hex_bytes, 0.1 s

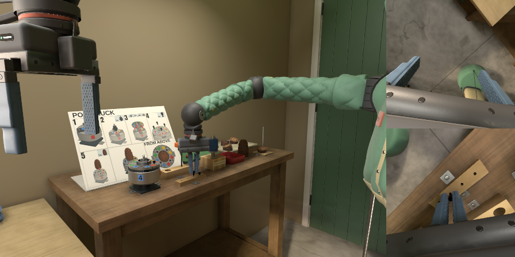R -1 305 945, 0 100 0, -97 0 -23, 9. L -169 55 326, 0 100 0, 30 0 95, 110. Base. Camera 350, 0 16 99, 100 1 0

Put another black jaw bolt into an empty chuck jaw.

83F8B674F8007FB842FFF800800800800800800000800800800
